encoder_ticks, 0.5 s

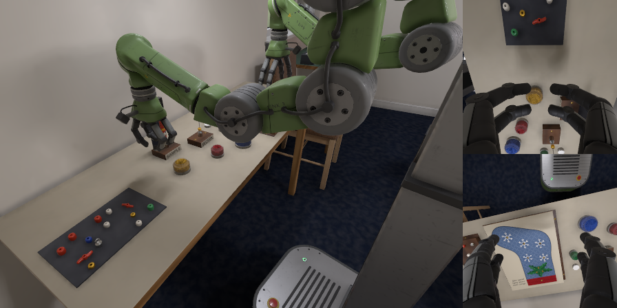R joints 8 -29 94 53 105 165 7, 451 -247 206, 0 0 -100, 0 100 0, 126, tips 18 -74 147, 18 74 147, -18 74 147, -18 -74 147. L joints 10 -7 63 56 122 146 -60, 510 274 128, 0 -1 -100, 99 16 0, 26, tips 18 21 131, 18 -21 130, -18 -20 131, -18 21 131. Torso joints 724. Base. Camera -62 567 495, 57 -61 -55, -74 -67 -2
2136,1720,3115,2656,3240,3926,2128,126,18,-74,147,18,74,147,-18,74,147,-18,-74,147,2167,1966,2765,2688,3435,3710,1371,26,18,21,131,18,-21,130,-18,-20,131,-18,21,131,724,0,0,2048

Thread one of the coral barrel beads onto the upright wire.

2135,1721,3108,2661,3242,3924,2130,126,18,-74,147,18,74,147,-18,74,147,-18,-74,147,2339,2054,2662,2638,3528,3579,1294,27,18,21,131,18,-21,131,-18,-21,131,-18,21,131,726,0,0,2048
